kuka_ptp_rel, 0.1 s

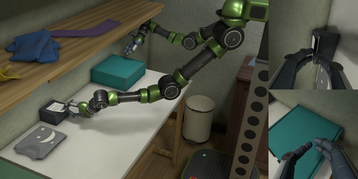R joints 3 44 61 56 -104 46, 774 -105 158, 48 42 -77, 66 -75 0, 4, tips 0 -11 146, 12 10 146, -12 10 147. L joints 34 38 50 23 -55 -38, 788 577 88, 98 7 -18, -18 -2 -98, 0, tips 0 6 145, 12 -7 146, -12 -7 146. Torso joints 557. Base. Camera -144 1739 1040, 37 -79 -49, -90 -44 3

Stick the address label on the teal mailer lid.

R: GRIP(4.1)
L: PTP_REL {A1 0.00, A2 -0.02, A3 0.92, A4 -0.69, A5 -1.37, A6 0.65}
